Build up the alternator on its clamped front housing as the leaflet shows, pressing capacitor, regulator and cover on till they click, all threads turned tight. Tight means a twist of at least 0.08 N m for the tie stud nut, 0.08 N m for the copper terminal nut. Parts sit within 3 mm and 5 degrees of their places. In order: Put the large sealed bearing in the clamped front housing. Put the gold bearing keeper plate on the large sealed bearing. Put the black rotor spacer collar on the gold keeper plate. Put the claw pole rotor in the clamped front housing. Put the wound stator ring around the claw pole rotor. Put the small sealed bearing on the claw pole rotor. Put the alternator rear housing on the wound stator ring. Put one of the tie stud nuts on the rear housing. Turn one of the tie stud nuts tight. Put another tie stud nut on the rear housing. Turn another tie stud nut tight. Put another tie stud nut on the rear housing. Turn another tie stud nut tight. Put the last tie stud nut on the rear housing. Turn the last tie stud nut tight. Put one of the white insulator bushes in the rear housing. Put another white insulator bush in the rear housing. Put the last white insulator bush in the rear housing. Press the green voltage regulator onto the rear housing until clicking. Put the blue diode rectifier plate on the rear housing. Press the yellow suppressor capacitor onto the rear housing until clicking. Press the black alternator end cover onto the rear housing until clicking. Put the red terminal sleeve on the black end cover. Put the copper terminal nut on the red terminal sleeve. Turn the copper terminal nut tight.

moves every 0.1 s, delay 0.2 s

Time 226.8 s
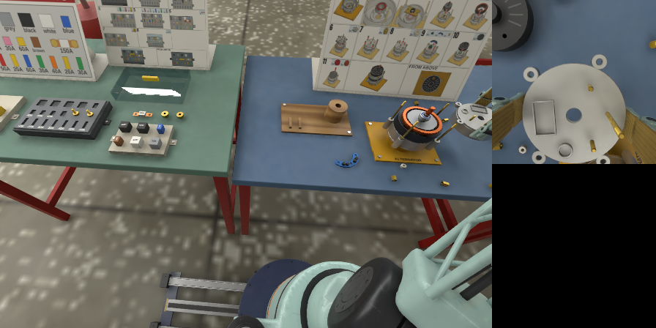C558 R685627377500600500442500419130e622466312

R490468513500538500500
R488471511500537500500
R487473510500537501500
R486473508501538501500
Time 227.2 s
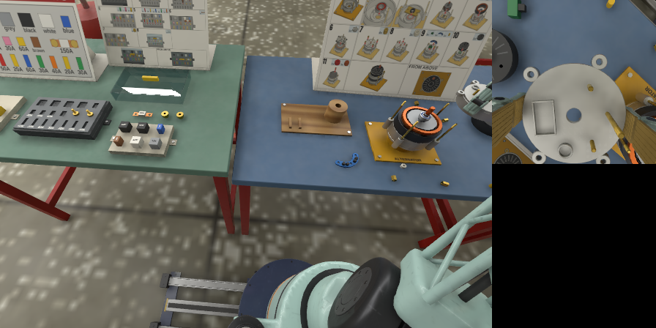C558 R681612383501600500405501469130e615462310

R484476505501538501500
R482477503500537500500
R481479502500537501500
R479481500500537501500
